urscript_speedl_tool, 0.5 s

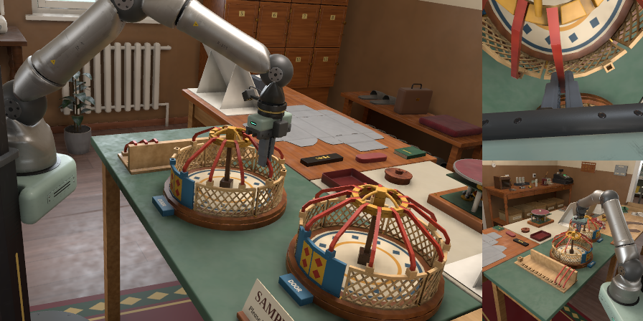R 103 452 1070, 0 100 0, 72 0 70, 6. Base. Camera 596, 4 39 92, 100 -10 0

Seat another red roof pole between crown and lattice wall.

speedl(in_tool([-0.001, 0.000, 0.013, 0.00, 0.00, 0.00]), a=5)
rq_move(255)
set_base([0.000, 0.000, 0.000])
